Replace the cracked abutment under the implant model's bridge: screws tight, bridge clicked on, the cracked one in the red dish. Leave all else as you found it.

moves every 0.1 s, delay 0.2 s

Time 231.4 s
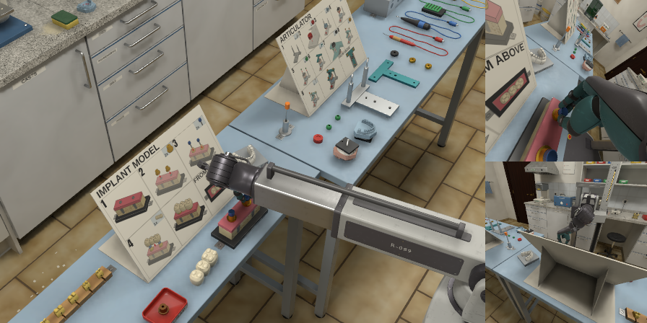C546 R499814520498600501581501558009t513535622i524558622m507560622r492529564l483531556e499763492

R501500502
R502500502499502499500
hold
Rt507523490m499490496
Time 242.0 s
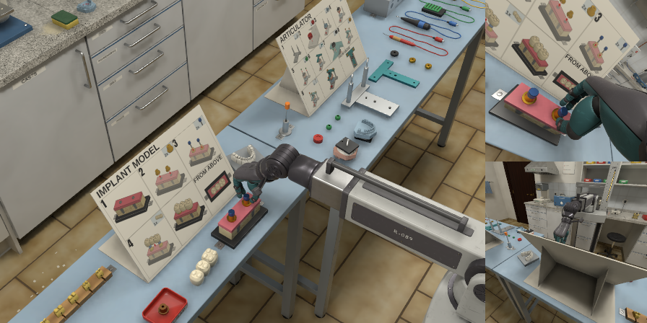C546 R499815520502600500412502548024t515528622i524566623m506567622r491531578l482532570e544763495

R500500502499445501500
R499500502499445501500
R499499501498445500500
R500499501498445500500
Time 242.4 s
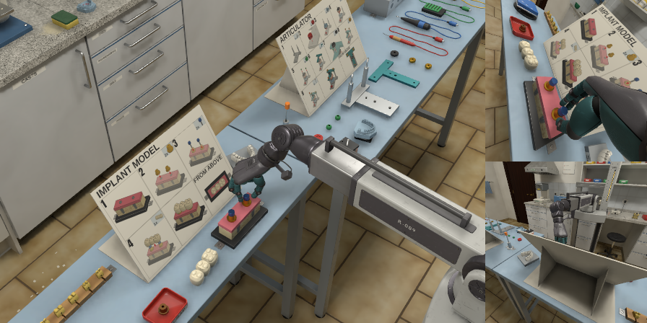C546 R499815520501600502405501468024t515528622i524566623m506567622r491531578l482532570e541763515

R500500502499445500500
R499500501499445500500
R499499501499445499500
R499499501499449498500
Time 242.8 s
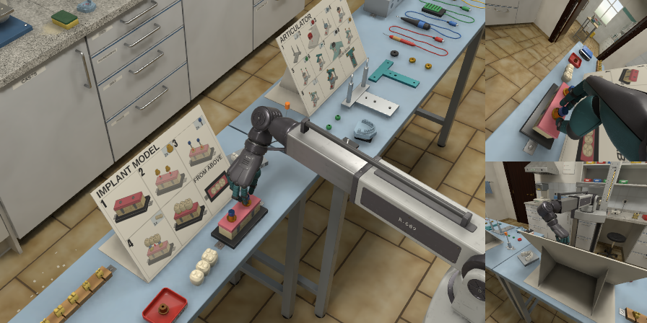C546 R499815520499600502459501409024t515528622i524566623m506567622r491531578l482532570e525763530

R499499501499468499500
R499500500499488499500
hold
R500500501t500501500i500497500m500499500
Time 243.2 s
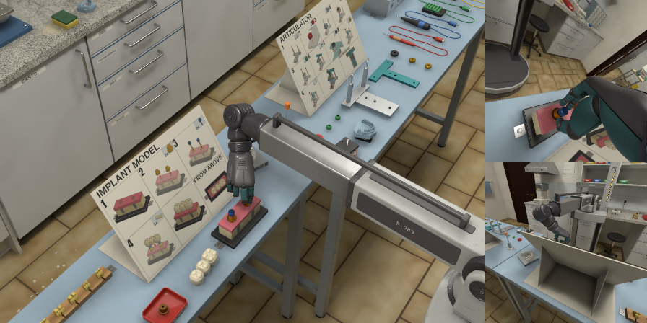C546 R499814520499600500507500400024t515528622i524566623m506567622r491531578l482532570e512763532

Rt500505500i500494499m500496500
Ri500494499
Rt500504500i500496499m500496500
Rt500504500i500502500m500496500
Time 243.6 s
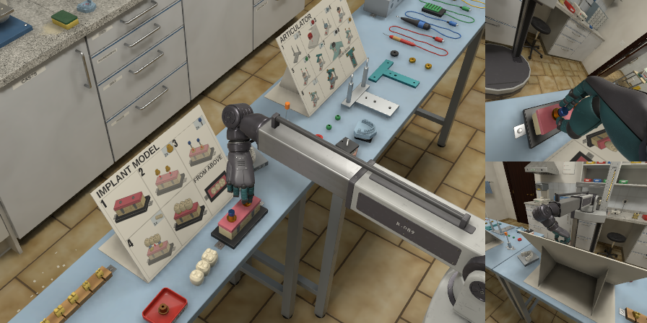C546 R499814520500600500507500400016t515532622i524562623m506564623r491531578l482532570e512763532

Rt500504500m500496500
Rt500501500m500501500
Rt501506498i499498500m500497499r500500499
Rt502513495i499494499m499493497r500499496l501499497
Rt502518492i499491498m499489495l502499496
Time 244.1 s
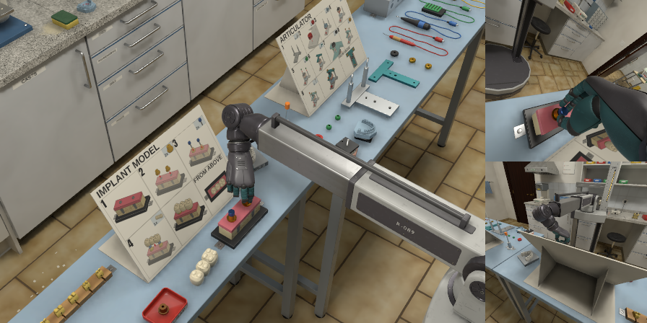C546 R499814520500600500507500400014t515534622i524564623m506563623r491531578l482532570e512763532

R501500500500504500500t502513494i499494498m500492496r500499496
R501500500500523500500t501513495i499494499m500491497r500499496l502500496
R500500501500543500500r500499496l501499496
R500500501500553500500t502516494i499493498m499490496r500499496l501499496
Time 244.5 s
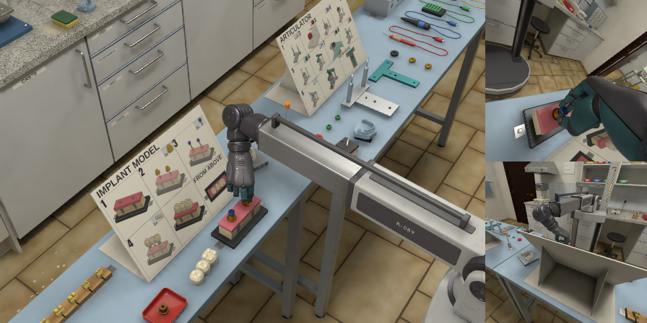C546 R499815520500600500500500400010t515536621i523561622m506561622r492530575l483531566e515763532

R500500501500555501500t502518493i499492498r500499496l500499496
R500500500500555501500t502520491i498490497m499488494r500499496
R500500500500556501500m500489495r500499496l500500498
R499500501501555501500r500499496l501501498
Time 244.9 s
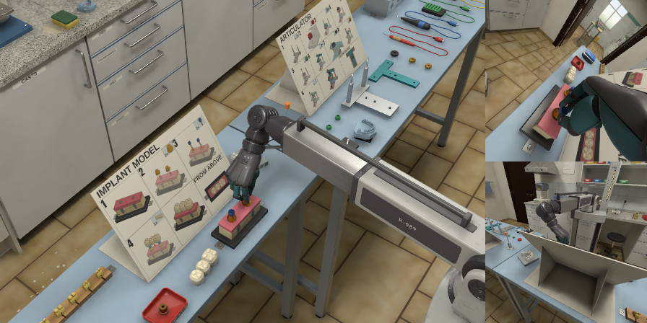C546 R499815520501600500430501429009t515537621i524561623m506560622r492529570l483530560e535763524

R499500501501555501500m500490496r500500496
R499500501501555501500
R499500501501554500500
R499500501501554500500
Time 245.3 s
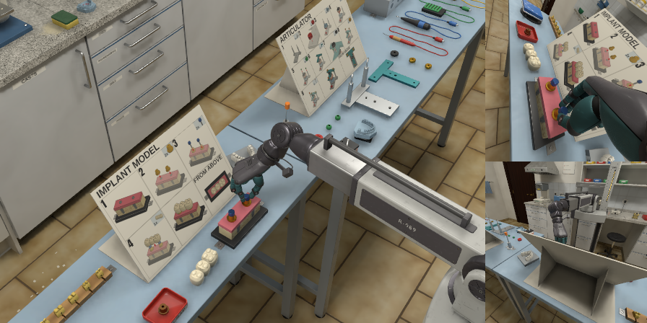C546 R499815520501600499400501504009t516536621i524561622m506560622r492528566l484531557e545763504

R498500502501555500500m500491496r500500497
R498501502501555500500
R499501502501555500500
R499500503501554500500
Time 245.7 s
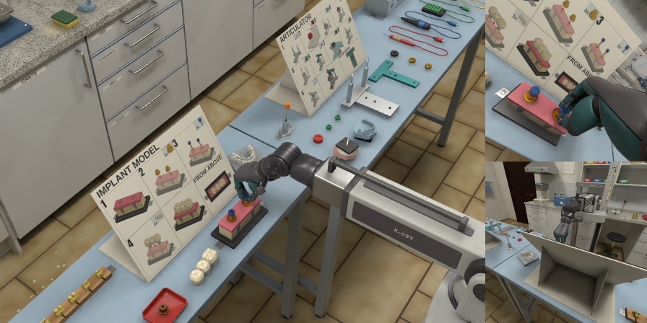C546 R499814520501600499436501576009t515535621i523560622m506559622r492528565l484531557e538763487

R499500503500555499500
R499500503500555499500t501521491i499493498m499492496
R500500503500555498500
R500500503499555498500
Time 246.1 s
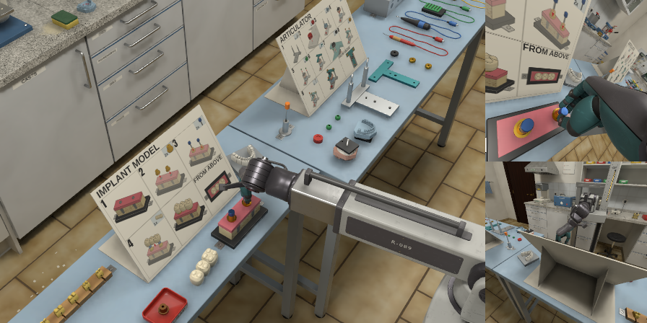C546 R499814520499600499512501599009t514535621i523560622m506559622r492528565l484531557e519763482

R500500503499555498500
R501500503499555498500t504522490
R501500502499551499500t505521491
R501500502499532499500
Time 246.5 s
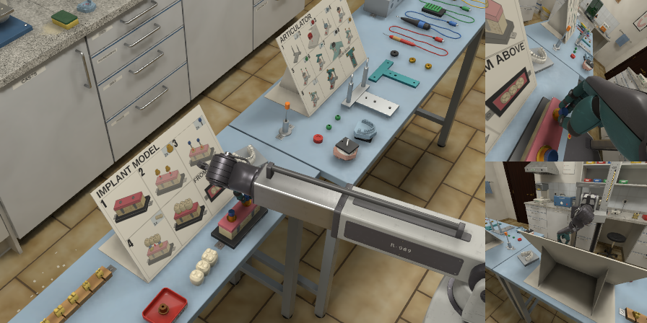C546 R498815520498600500581501558009t512535621i524559622m505559622r492528565l484531557e499763492

hold
R502500502
hold
Rt505516494i499495499m500493497l500501500
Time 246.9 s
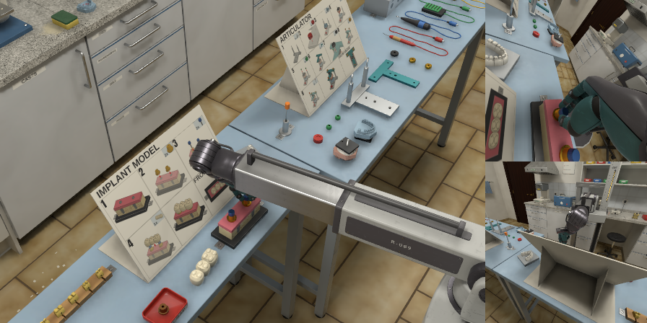C546 R498815520499600501597501524009t512535621i524559622m505560622r492528565l484531557e495763498

R502500502499501500500t502506498i500498499m500498499r500500499l500500501
Rt500499500i500501500m500501500r500500501l500500501
Ri500501500r500500501
Ri500502500m500501500
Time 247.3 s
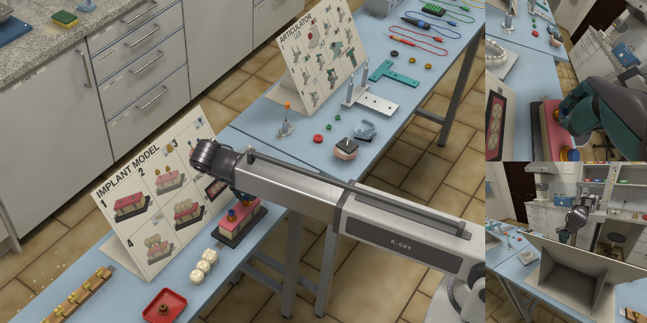C546 R499815520499600501597501523011t512533622i524559622m505560622r492528565l483531557e495763499

Rt501501500i500502500m500501500r500500499
Rt501499499i500504500m500503500
Rt501498499i500503500m500504500
Ri500501500
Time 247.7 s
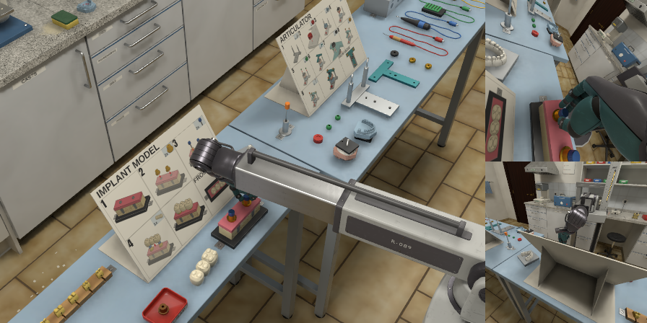C546 R499815520499600500597501523016t511531622i524562622m505562622r492528566l483531557e495763499

Ri500499500m500501500
R500500500500497499500i500498500
R500500500500482499500t501499500i500501500m500501500r499501505l500500502
R500500500500466500500t502499501i500503501r499501506l499500508
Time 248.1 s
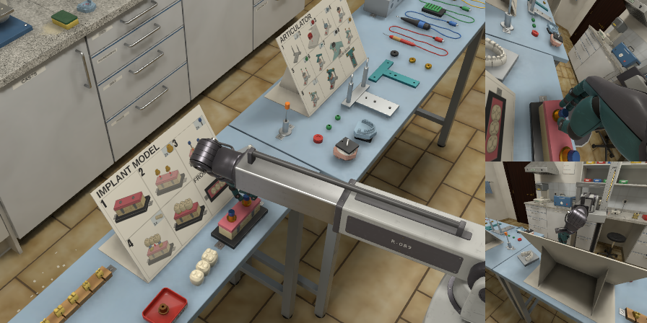C546 R499815520500600500597500524018t512530621i524562622m505565622r492528566l483531557e495763499

R500499500500459500500m501501501r500500506l499500506
R500499501500458500500t502499501i500503501r500500505l499501509
R500500501500458500500r500501503l500501506
R500500500501460501500i500501500r499503505l500501506
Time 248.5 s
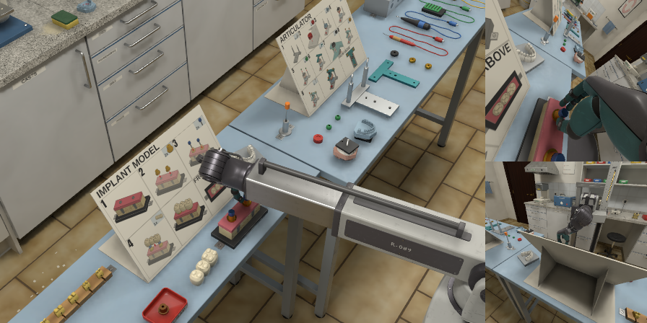C546 R499814520500600499569500572022t514529622i524565623m506566623r492529573l482531565e504763488

R500500500501475501500l500501502
Rm500501500l500501502
R500500501
Rt500502500i500496500m500497500
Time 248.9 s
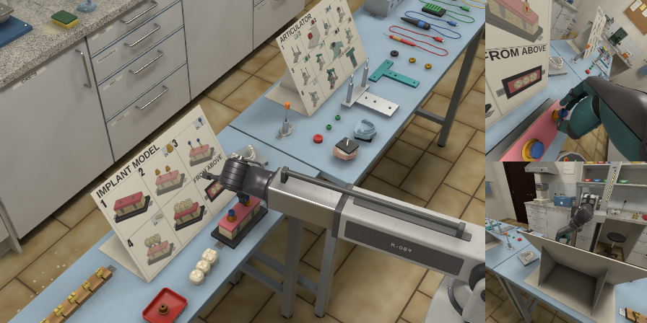C546 R499814520500600500537500593023t515528622i524566623m506566623r491531578l482532569e514763483

Rt500505500i500493499m500494500
Rt500505500m500494500
Rt500505500i500495499m500494500
Rt500503499i499500500m500499499
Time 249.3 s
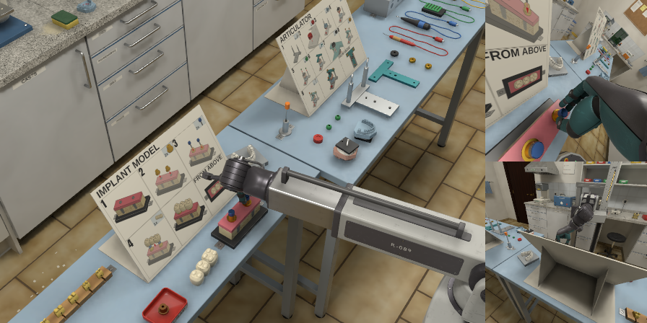C546 R499814520500600500538500593015t515531622i524560622m506561623r491532578l482532570e514763483

Rt501510496i499497499m500496497r500499497l501500499
Rt502518493i498493498m499493496r500499496l501499496
Rt503522491i499491498m499491496r500499496l502499496
R500500501500502500500r500499496l502500496
R501500501500517500500i499490497m500491496r500499496l502500496
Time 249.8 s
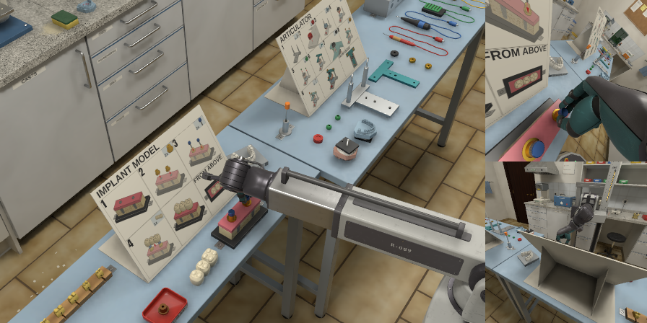C546 R499815520500600500538500593010t515533622i523558622m506559622r491531575l482531566e514763483

R500500502499534500500t502521491i498491497r500499496l501499496
R500500502499541500500m500492497r500499496l500499496
R500500502500542499500r500499496l500499496
R500499502499543499500t505521491r500499496
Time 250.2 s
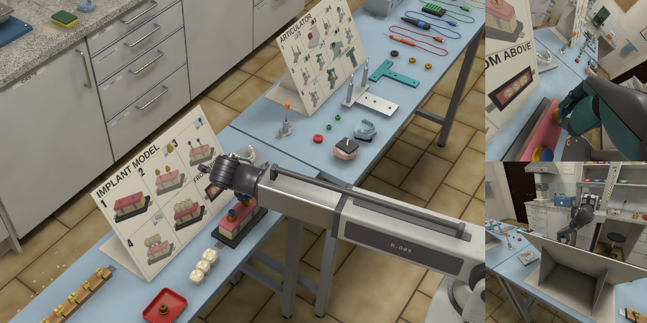C546 R499815520499600500572501570009t513534621i524557622m506558622r491529571l483531561e504763488

R501500502499540500500r500499496l501500498
R501500502500524500500m499490495r500500496l500501498
R501500501500509500500
R501500501499502500500t509521491r500500497
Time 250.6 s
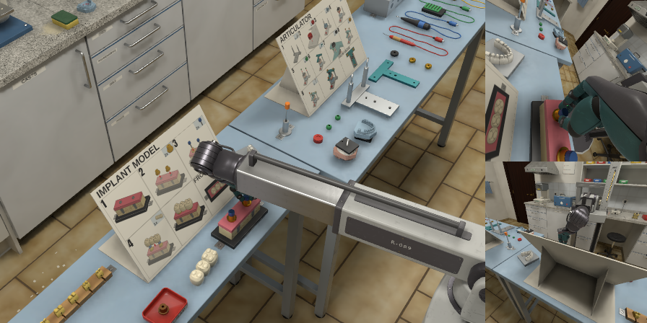C546 R499815520499600501597500525009t511534621i523557622m506559622r492528567l483531557e495763498

hold
Rt507516494i499494498m500493497r500500498
Rt502506498i500498499m500497499r500501500
Rt500499500i500501500m500501500r500500501
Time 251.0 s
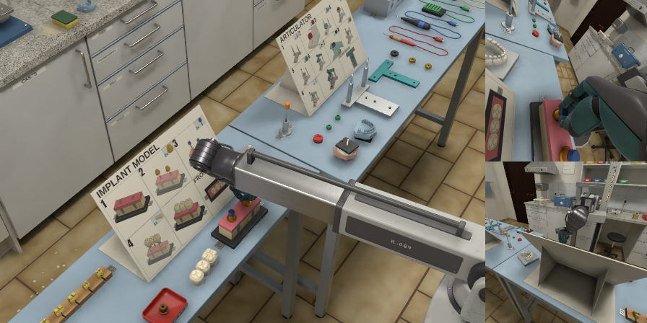C546 R499815520499600500597501523009t511534621i524557622m505559622r492528565l483531556e495763499

hold
Ri500501500m500501500
Rt501500500i500501500m500501500
Rt501498500i500503500m500503500
Rt501497499i500504500m500503500
Rt500497499i500502500m500503500
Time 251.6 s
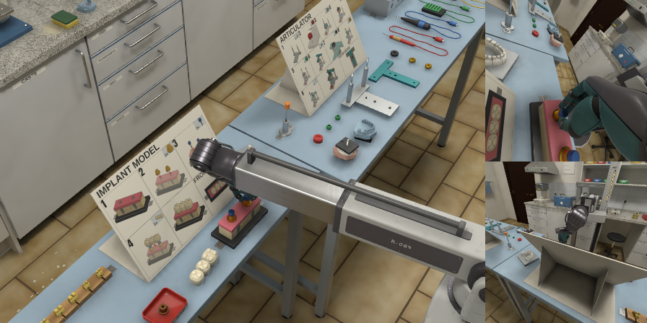C546 R499815520499600500597501523014t510531622i524559622m505561622r492529566l483531556e495763499

Rt501498500i500502501m500502500r500500503l500500502
R500500501500497500500t503499501i500502501m500502500l500500508
R500499500500483500500i500503501m501502500r500503506l500499508
R500499500500467500500t503501501i500503501r500501504l499501509
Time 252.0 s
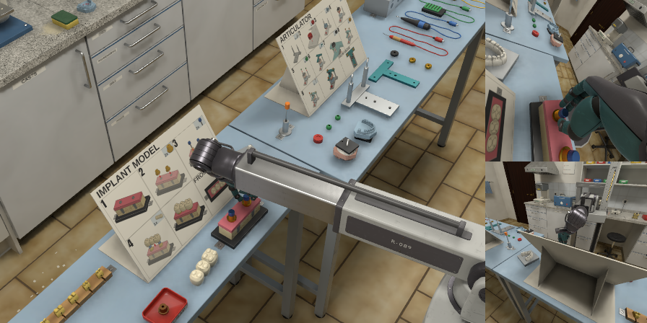C546 R499815520499600500597501524020t511528621i524562622m505564622r492528568l483531558e495763499

R500500500500459500500r500501503
R500500500500457500500r500501503l500501505
R500500500501457500500r500501503
R500500501501461500500r499501503l500501502
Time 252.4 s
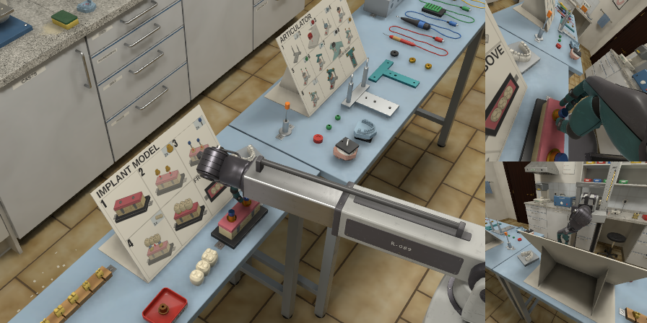C546 R499815520500600499575501567022t515529622i524566623m506566622r492530574l482532567e505763488

R501500501501476500500l500501502
R501500500501491501500
R500500500
Rt500503500i500495500
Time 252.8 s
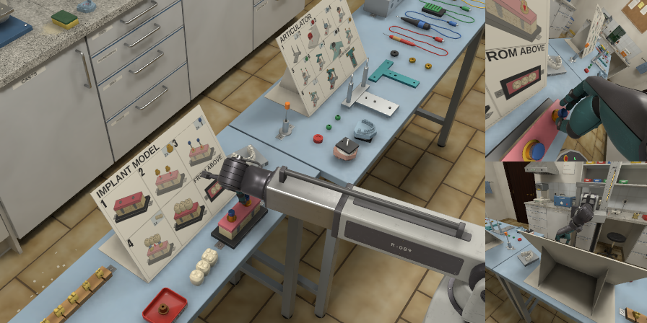C546 R499814520501600500538500593022t515529622i524566623m506566622r491532578l482532570e514763483

Rt500506500i500492499m500496501
Rt500506500
Rt500501499i500496499m500496500
Rt500500499i500499500m500494500
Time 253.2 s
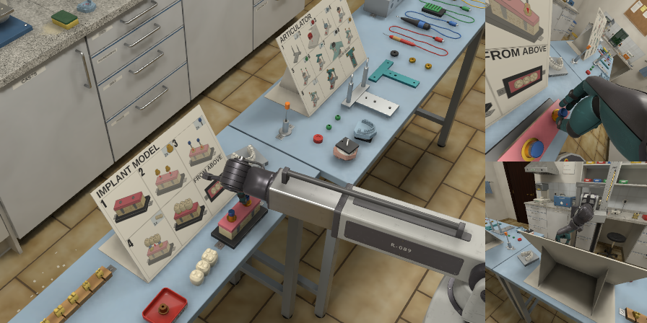C546 R499814520500600500537500593016t515531623i524560622m506564623r491532578l481532570e514763483

Rt501507498i499497500m500497499l501500500
Rt502516495i498493498m499495497r500499496l501499497
Rt503522492i498490497m499493496l502499496
R500500502500503500500t502517494i499492498m500495498r500499496
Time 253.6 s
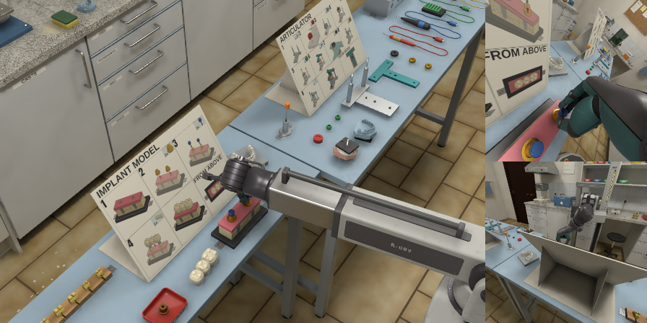C546 R499814520500600500537500593012t515532622i524559622m506559623r491532578l482532570e514763483

R500500502499518500500t502518493i498491498m500495498r500499496l502500496
R500500502499533500500t503521492i498490497m500493497r500499496l502500496
R500500502500541499500t504523490i498490497m499492496r500499496l501500496
R501500501500543499500t506523490r500499496l501499496
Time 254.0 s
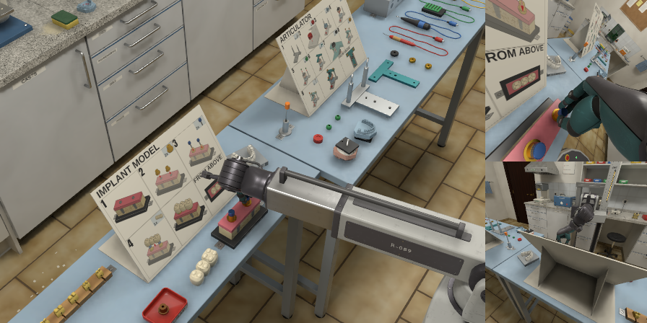C546 R499814520499600500553501585010t513533622i524557622m506559622r491530573l483531564e508763486

R501500501499543500500t508522490r500499496l500500496
R501500501499539500500t511522491m500491496r500499496
R501500501499525500500r500500496l500500498
Rt513521491m500490495r500500496l501500498
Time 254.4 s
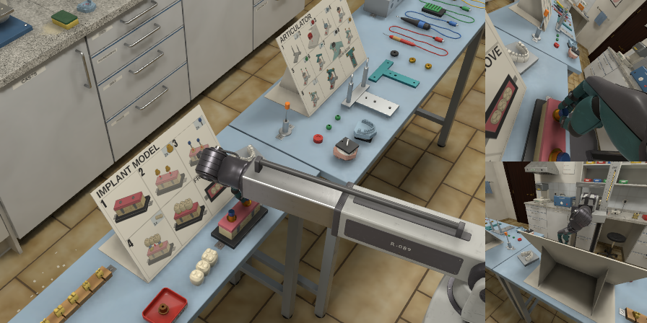C546 R499815520499600500593501537007t508535621i524555621m505560622r491529569l483531559e496763497

Rt515520492r500500496
hold
Rt512515495i498495498m500493497
Rt504505498i499498499m500498499r500501500l500500501
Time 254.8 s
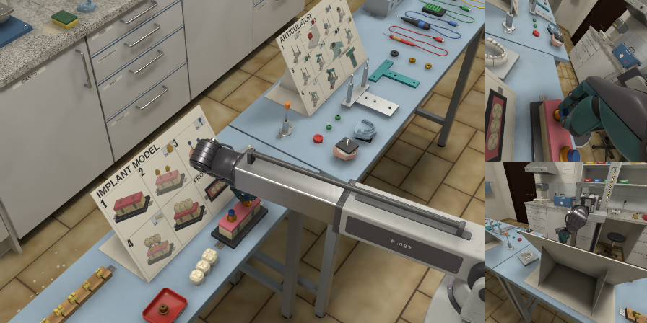C546 R499815520499600500597501524007t508535621i524555621m506559622r492529565l483531556e495763499

Rt499500500i500499500m500501500r500500501
Rt500499500i500499500
Ri499500500m500501500
Rt501499500i499501500m500501500
Rt501497500i500503501m500503500
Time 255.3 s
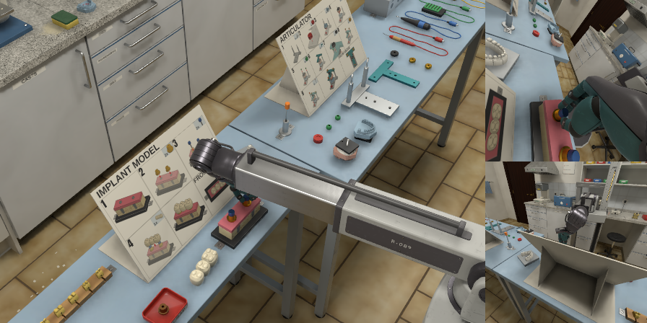C546 R499815520499600500597501523011t506533621i524557622m506561622r492529566l483531557e495763499

Rt504494500i500508501m500507500r500500503l500500504
Rt506493500i499514501m500508500r500500505l500500505
Rt506496501i499509501m500505501r499502509l499501509
Rt504499501i500503500
Rm501499500r500502505l500501504
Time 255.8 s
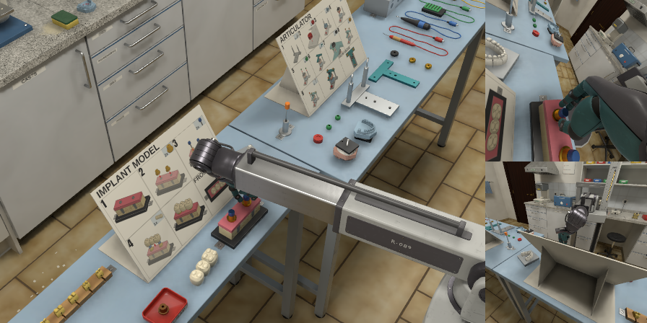C546 R499815520499600500597501523026t511527621i524568624m506569622r492529570l483531561e495763499

R500499501500497499500t501501500r500501503l500501505
R500499501500478499500m500499500
R500499501500457500500t501500500
R501499500500447500500
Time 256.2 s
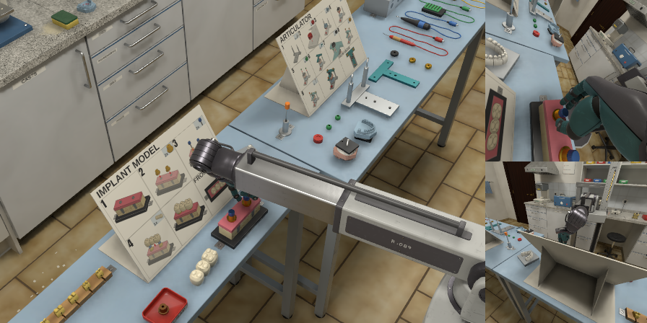C546 R499815520500600500596500529027t514527622i524568623m507568622r491531577l482532568e496763496

R501499500501445500500
R500500500501445501500
R500500500500445501500
R501499500500445501500
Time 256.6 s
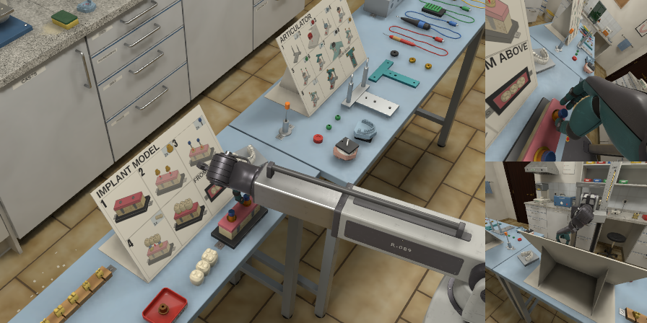C546 R499814520500600499547501588027t515527622i524568623m506568623r491531578l482532570e514763483

R501498501501449501500t500499500i500501500m500501500
R501494501501467501500t500496500i500504500m500504500
R500489501501485501500t500499500i500501500m500501500
R499483499500490501500t500497500i500503500m500503500
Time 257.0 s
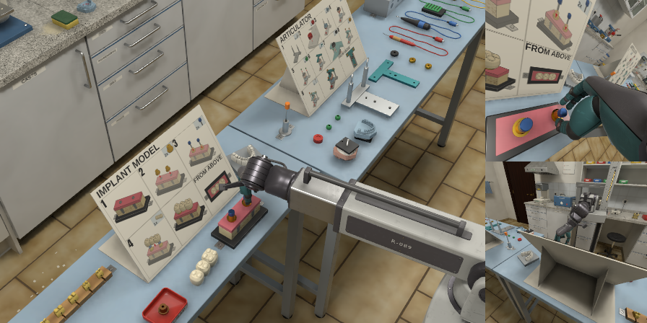C546 R499814520501600499473501596028t515526622i524569623m506569623r491531578l482532570e531762483

R496479495500489501500t500494500i500506500m500506500
R488486482500486501500t500491500i500509500m500509500
R479497469500483500500t500489500i500510500m500510500
R474502463500482500500t500491500i500509500m500509500
